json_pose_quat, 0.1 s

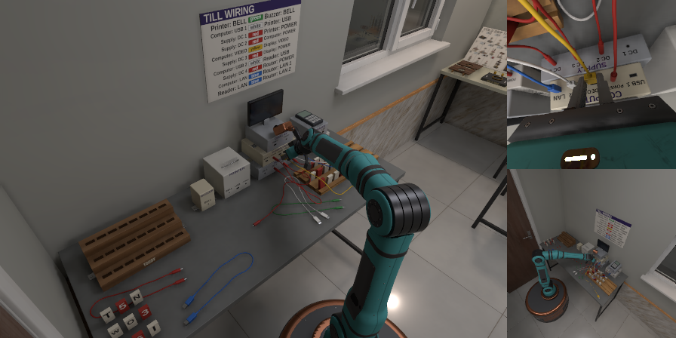R 757 -62 909, 64 19 -75, -29 96 0, 20. Camera -261 519 1807, 71 -29 -64, -38 -93 0
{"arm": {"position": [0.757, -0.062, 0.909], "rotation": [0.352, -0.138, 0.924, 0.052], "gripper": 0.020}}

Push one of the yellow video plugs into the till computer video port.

{"arm": {"position": [0.765, -0.059, 0.909], "rotation": [0.352, -0.137, 0.925, 0.051], "gripper": 0.000}}
